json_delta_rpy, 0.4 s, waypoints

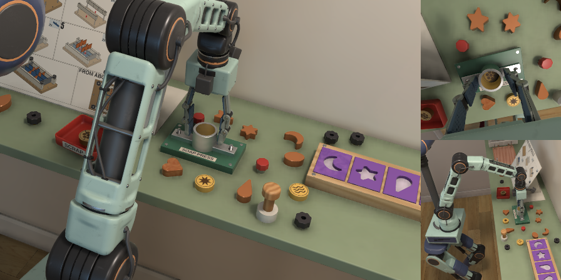R 512 86 987, 0 0 -100, 19 -98 0, 65. Camera -412 -400 1794, 70 36 -62, 51 -85 9

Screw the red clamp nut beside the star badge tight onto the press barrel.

{"arm": {"position": {"x": 1.9, "y": 0.4, "z": 21.4}, "grip": 0.32}}
